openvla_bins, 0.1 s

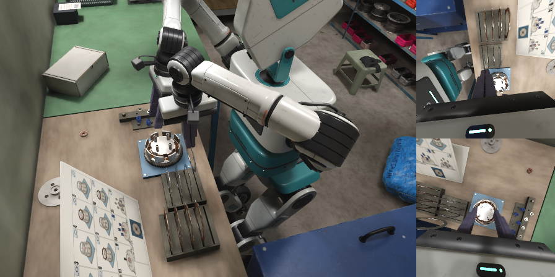R -164 -63 936, -26 74 62, -39 -67 63, 49. L -49 10 810, -2 61 79, -95 24 -21, 1. Base. Camera 855, 5 -67 -74

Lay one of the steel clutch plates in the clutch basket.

126 127 120 123 118 131 96 110 129 123 140 126 120 0 128 128 128
